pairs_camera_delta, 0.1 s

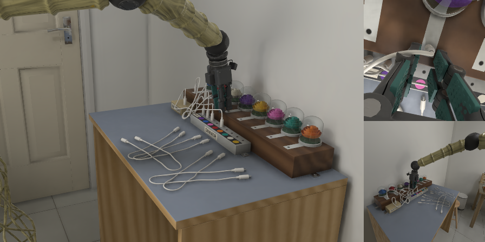R 146 -58 1555, 14 90 42, 42 33 -84, 22. Base. Camera 591, 1 -94 -35

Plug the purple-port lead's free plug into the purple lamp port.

position x=+0 y=-2 z=-1 grip=+1
